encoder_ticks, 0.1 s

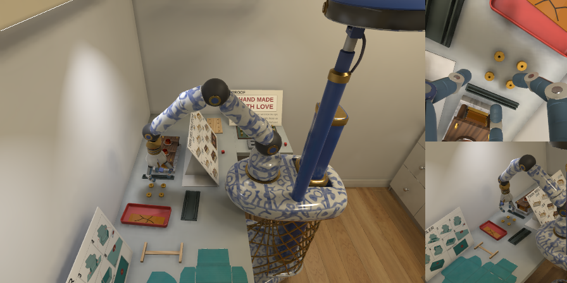R joints -12 37 -16 99 12 46 -3, 540 -6 133, 0 -2 -100, 99 -11 0, 58, tips 0 -45 147, 29 17 147, -28 16 147. Torso joints 577. Base. Camera 308 827 993, -1 -78 -62, -100 1 1
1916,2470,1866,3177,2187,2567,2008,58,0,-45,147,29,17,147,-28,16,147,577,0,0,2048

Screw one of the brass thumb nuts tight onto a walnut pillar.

1923,2517,1900,3184,2195,2509,1970,45,0,-33,147,24,14,147,-23,13,147,577,0,0,2048
